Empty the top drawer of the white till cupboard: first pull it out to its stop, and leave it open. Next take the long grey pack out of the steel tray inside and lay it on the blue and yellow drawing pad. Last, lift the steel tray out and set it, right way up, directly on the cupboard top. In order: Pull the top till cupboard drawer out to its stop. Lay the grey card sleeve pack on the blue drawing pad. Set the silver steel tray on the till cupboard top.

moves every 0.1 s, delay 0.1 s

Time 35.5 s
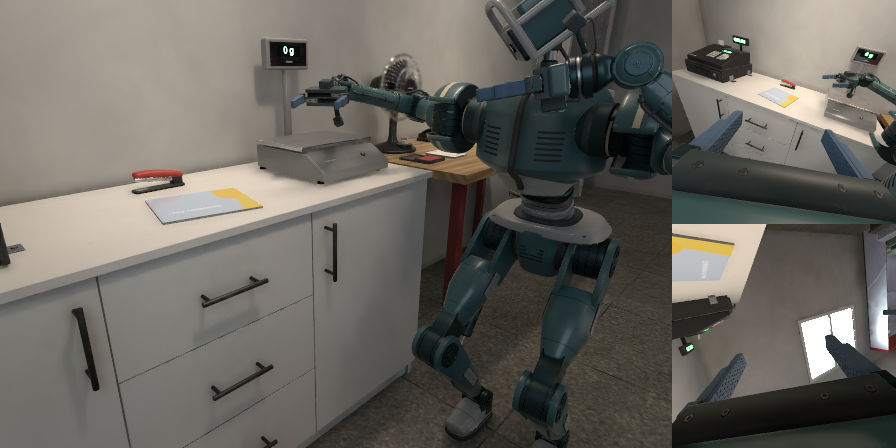C519 R484524554470515406595501469110e569534633 L562513452414522545547504588110e657550398

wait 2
R498499497499500500500
R495497493496500500500
R491494488494500500500
R487492483493500501500e483502498
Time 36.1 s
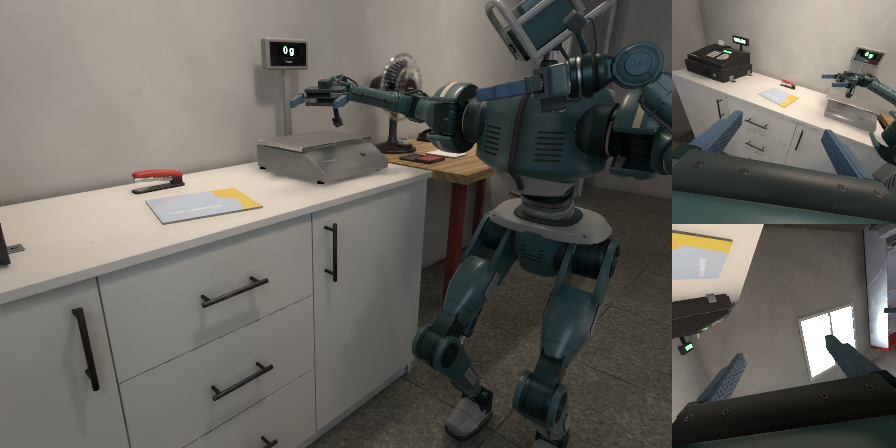C519 R483524552470512405595500469110e567534633 L562513452414522545547504588110e657550398

R485491479491500500500e477502496
R482491475489500499500e474504495
R479490470489501499500e470505493
R478490466489502498500e465504489
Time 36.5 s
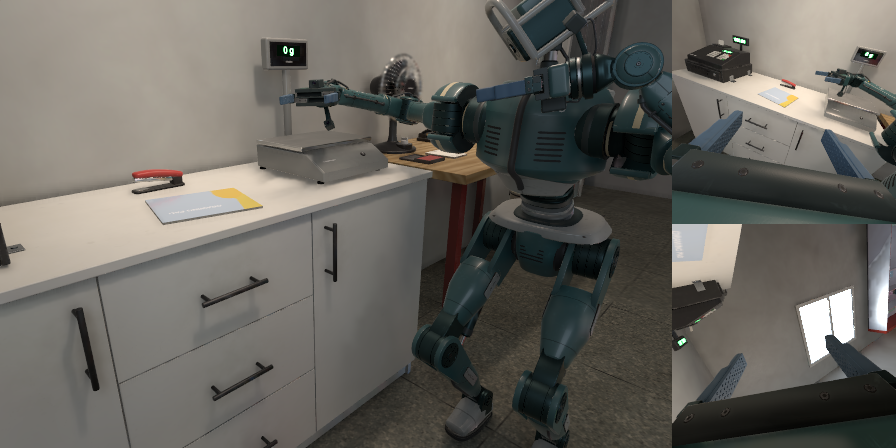C519 R476520543470499405595496470110e557536631 L562513452414522545547504588110e657550398

R477491462489503496500e465503488
R475494458489504494500e462502484
R475498454491504493500
R476502449494505491500
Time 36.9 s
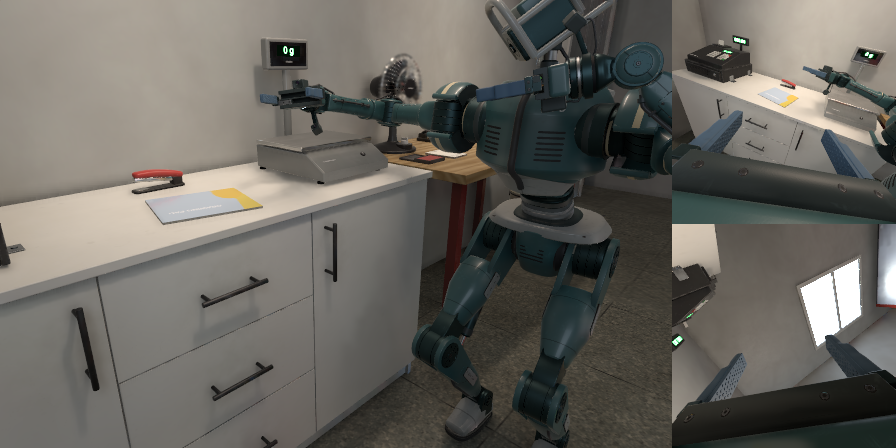C519 R466516526466485407594485468110e541537625 L562513452414522545547504588110e658550398

R479508445498506490500
R483514441502506490500
R487521440505506489500
R492527441509506489500
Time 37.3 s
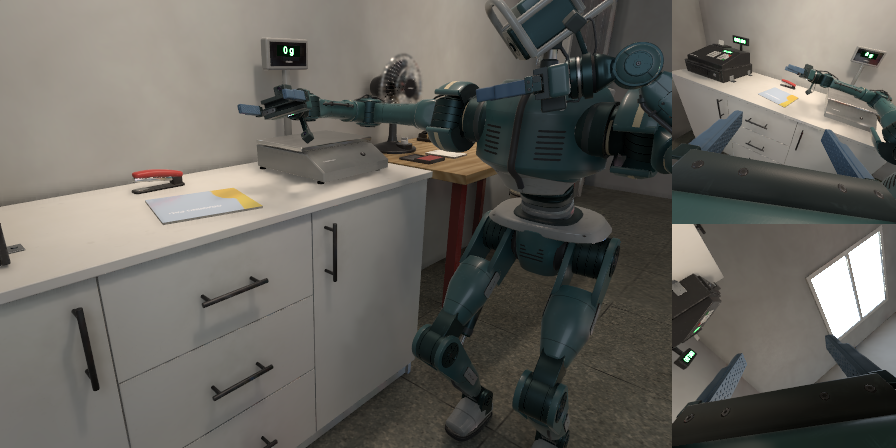C519 R456519502457487411588471462110e522535613 L562513452414522545547504588110e658550398

R497535443514507490500
R501542448519508492500e471485456
R504550455524508494500
R507557464528508496500
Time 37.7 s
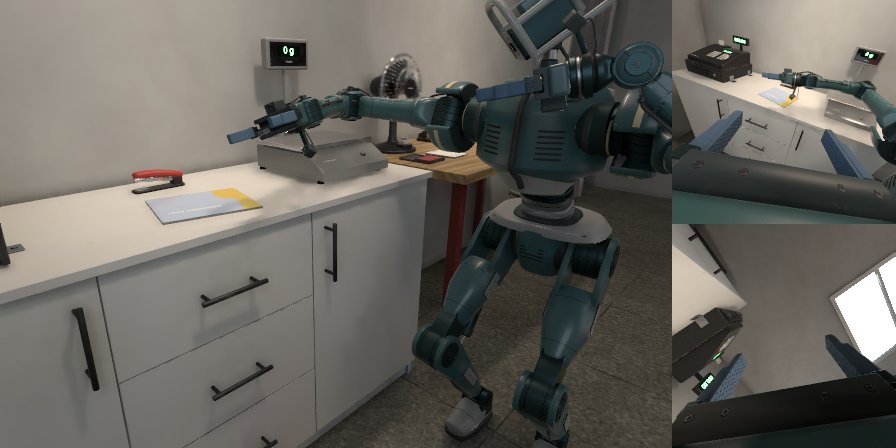C519 R454532478448511415579467448110e508528595 L562513452414522545547504588110e658550398

R508558475530508499500
R508559486532508501500
R508556495533508503500
R509549502532507504500
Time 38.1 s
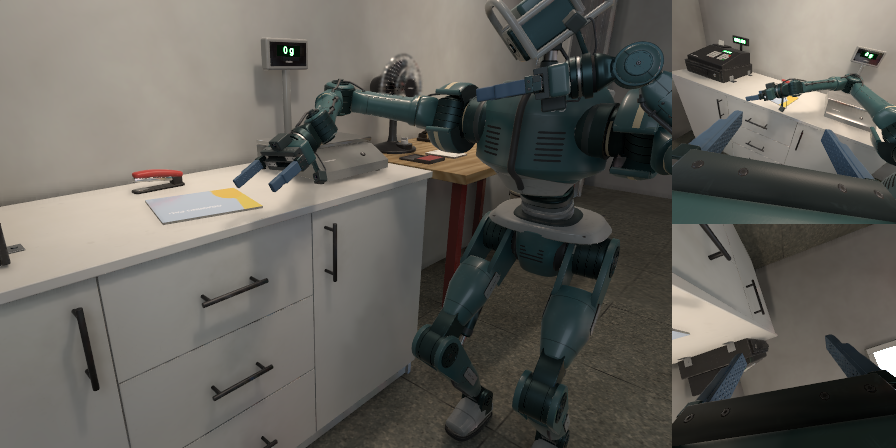C519 R457558465439546436570493429110e500521575 L562513452414522545547504588110e657550398

R509542507530506504500
R510535510528505505500
R510528511526504505500
R510522512524504505500e501501469
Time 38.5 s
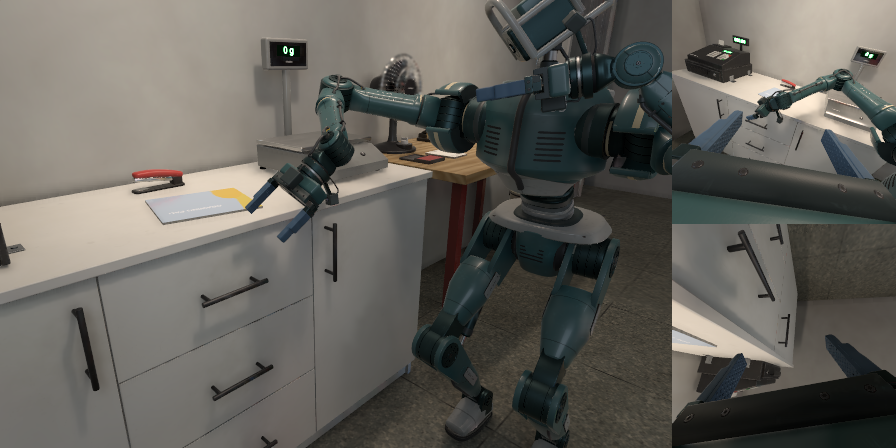C519 R461577467430564468562531428110e498518556 L562513452414522545547504588110e657550398

R509516511521503504500
R508511509517502504500
R507508507513501503500
R505505505510501502500
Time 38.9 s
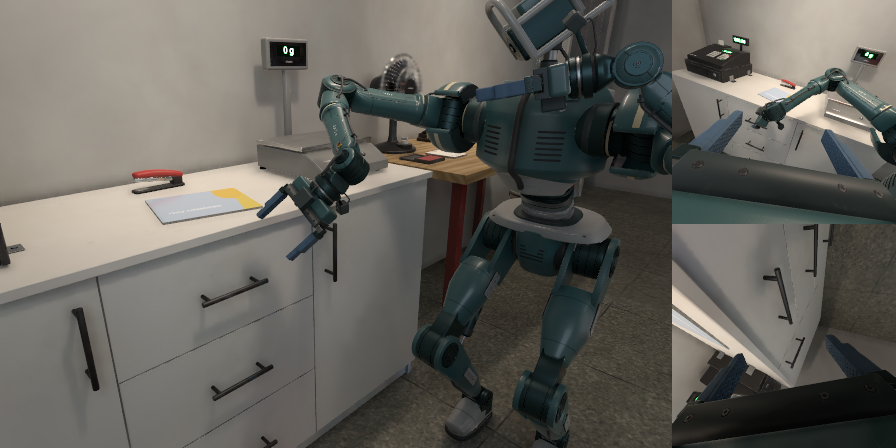C519 R465585472425566493556557440110e499518544 L562513452414522545547504588110e658550398

R503503504507501502500
hold
R501500500
hold
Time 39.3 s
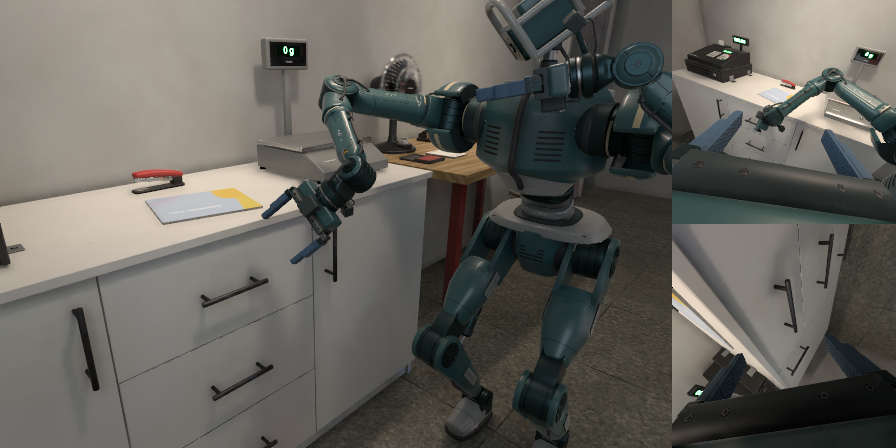C519 R466587474423564500554565446110e499518540 L562513452414522545547504588110e658550398

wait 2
R500502500 L500502500
R500508500e500510501 L500508500e500508500
R500516500e500518501 L500516500e499517500
R500523500e500523500 L500522500e500522500
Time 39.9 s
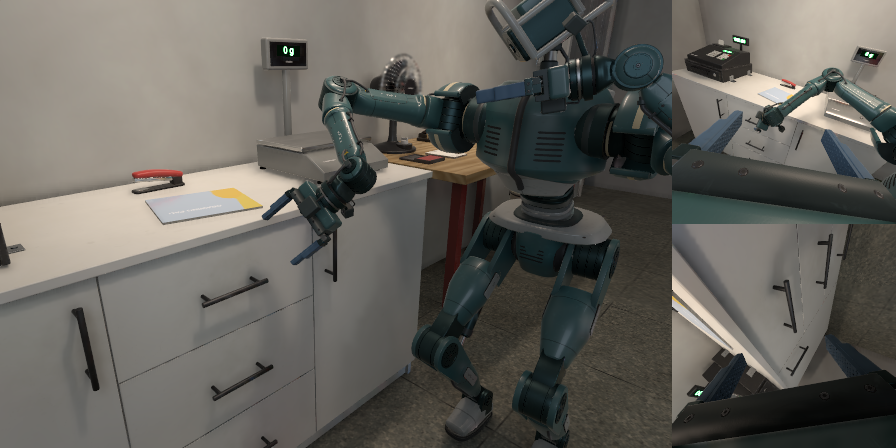C519 R467588474423564500554564445110e499520540 L562514452414522545547504588110e658552398

R500526500e500524499 L500525500e502524501
R500525500e500523499 L500525500e502523501
R500521500e500520499 L500521500e501520500
R500519500e500520500 L500520500e500520500
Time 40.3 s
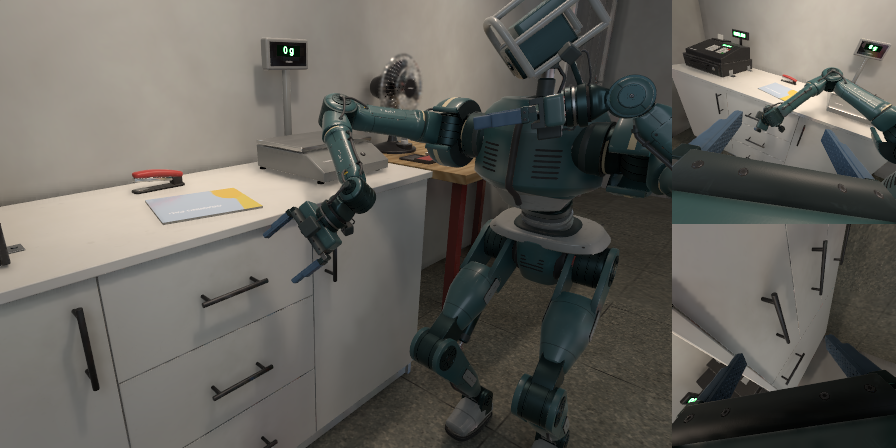C519 R467599474423564500554564445110e499530540 L562525452414522545547504588110e658562398

R500519500e500519500 L500519500e499520500
R500517500e500518501 L500516500e498518499
R500510500e500513502 L500510500e497512499
hold
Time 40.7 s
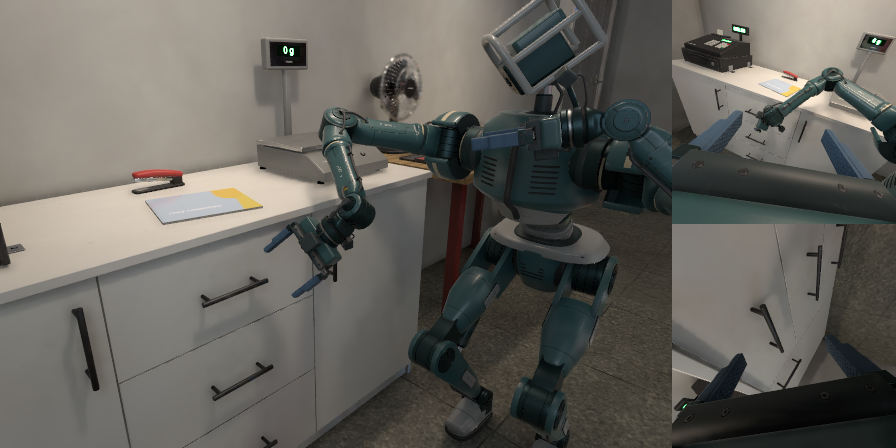C519 R467607474423564500554564445110e499539540 L562533452414522545547504588110e658570398

R500499500
hold
hold
hold
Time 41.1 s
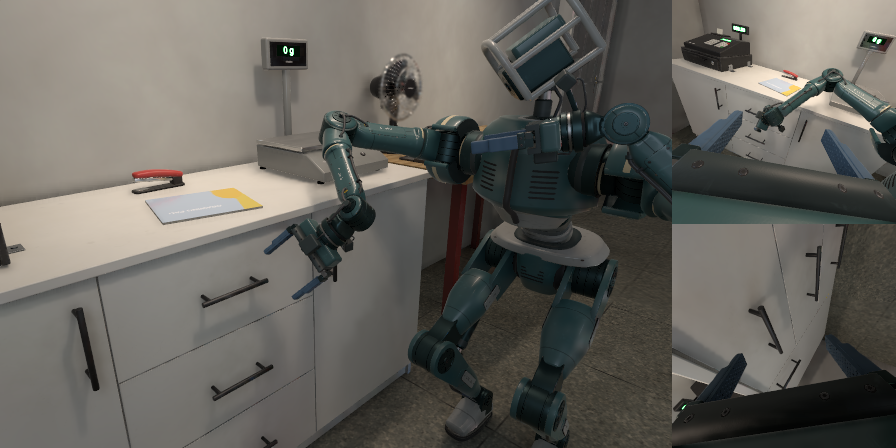C519 R467608474423564500554564445110e499540541 L562534452414522545547504588110e657572398

R497502501500500500460
R491505502500500500460
R484508505500500500460
R478510506500500500460
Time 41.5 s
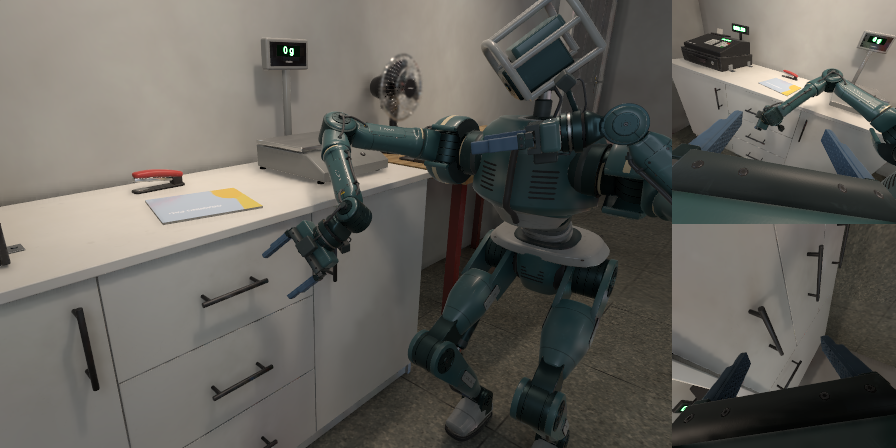C519 R464609474423564500554564445094e499541541 L562534452414522545547504588110e658572398

R475510507500500500460
R475511507500500500460
R476512506500500500460
R479512504500500500467
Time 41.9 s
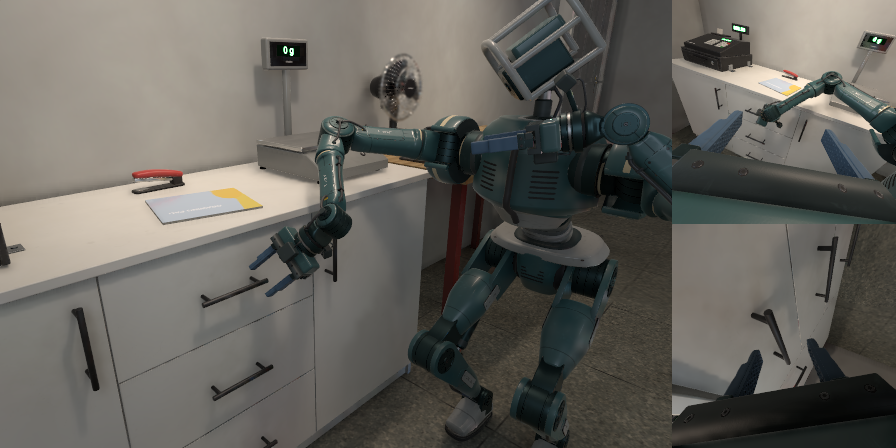C519 R453614477423564501554564445058e498544544 L562534452414522545547504588110e658572398

R482512503
R483512502
R485511500 L500502497501500499460
R488510500 L500505493503499498460
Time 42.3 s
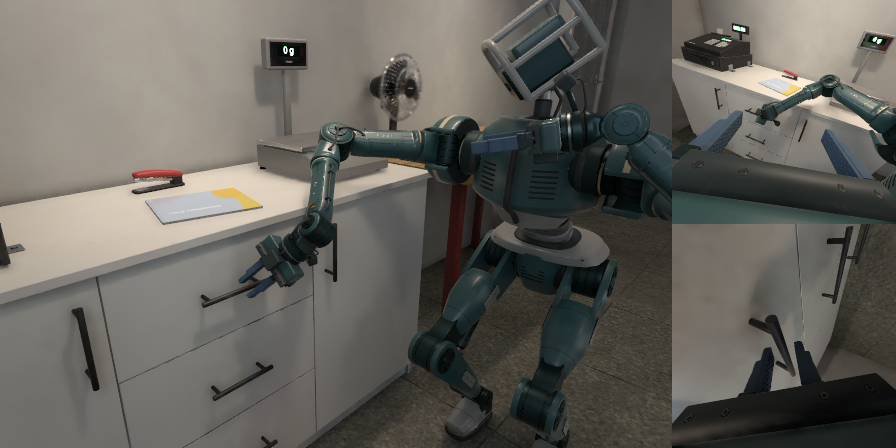C519 R445619478423564501554564446030e498547543 L562534452414522545547504588110e658572398

R492507500500500500471 L500510486505497497460
R496504500 L500515478508496495460
L500521471510495493460
L499525466512494492460
